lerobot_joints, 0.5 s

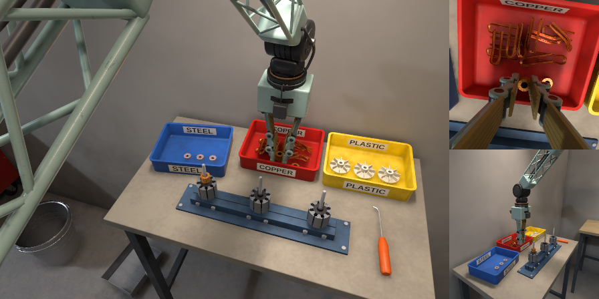R joints 28 58 77 0 47 -11, 853 -441 58, -2 1 -100, -30 -95 0, 20. Torso joints 210. Base. Camera 212 -343 701, 72 6 -69, 3 -100 -6
{"j1.pos": 28.1, "j2.pos": 57.9, "j3.pos": 76.6, "j4.pos": -0.3, "j5.pos": 46.7, "j6.pos": -10.6, "grip.pos": 12, "t1.pos": 209.6, "forward.pos": 0.0, "left.pos": 0.0, "turn_left.pos": 0.0}

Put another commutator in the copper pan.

{"j1.pos": 28.2, "j2.pos": 59.3, "j3.pos": 77.8, "j4.pos": 0.1, "j5.pos": 42.9, "j6.pos": -11.0, "grip.pos": 0, "t1.pos": 209.8, "forward.pos": 0.1, "left.pos": -0.1, "turn_left.pos": 0.0}
